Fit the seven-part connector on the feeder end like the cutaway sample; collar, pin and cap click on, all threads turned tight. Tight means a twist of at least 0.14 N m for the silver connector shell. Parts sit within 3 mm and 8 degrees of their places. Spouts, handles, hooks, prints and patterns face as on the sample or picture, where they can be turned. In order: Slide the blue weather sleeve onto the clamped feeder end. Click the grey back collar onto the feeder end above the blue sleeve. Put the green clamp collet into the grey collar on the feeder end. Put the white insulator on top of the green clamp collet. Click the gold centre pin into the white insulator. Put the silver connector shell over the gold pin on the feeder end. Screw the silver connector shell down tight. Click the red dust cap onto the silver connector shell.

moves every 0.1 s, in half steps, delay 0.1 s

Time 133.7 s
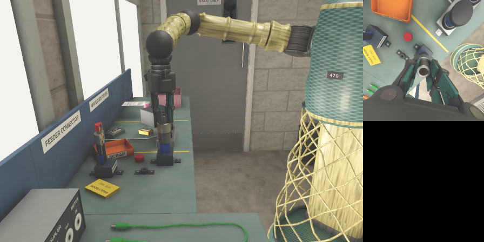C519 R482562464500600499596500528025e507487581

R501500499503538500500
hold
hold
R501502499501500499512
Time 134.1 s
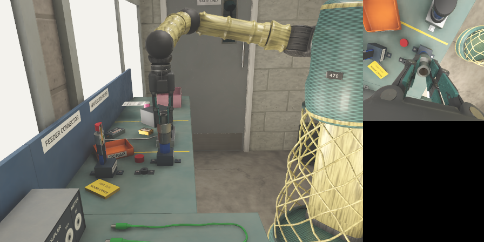C519 R482562464500600499599500511025e507486581

hold
hold
hold
R500498500501496501500
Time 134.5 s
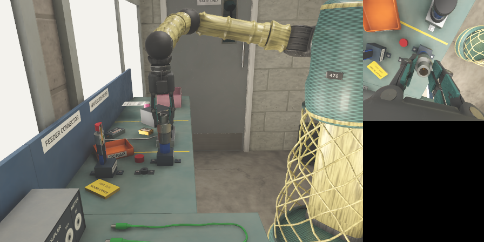C519 R482562464500600500599500512037e507486580

R501498501500472500500
R503498500500446500500
R500498500500422500500e497512503
R501498499500406500500
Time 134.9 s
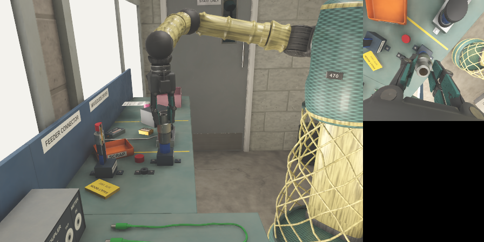C519 R482562464500600500584500555037e507487580

R501500499499400499500
R501500499499398499500
R501498501500396500500e497516500
R501498501500396500500
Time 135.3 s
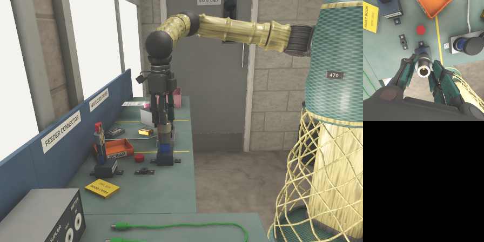C519 R482562464500600500530500595037e506490581

R500498500500398500500
R501500499501398499500
R501500499501398499500
R501500499499398499500e499510504
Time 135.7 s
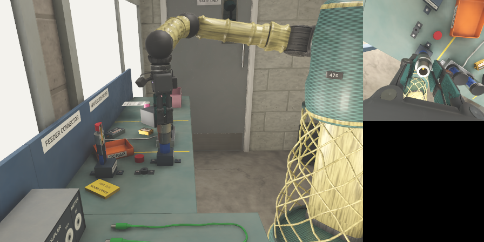C519 R482562464500600501455499589037e506491581

R501498499499398499500
R501498501499396499500
R503500500500398500500e499510501
R501500499500398500500
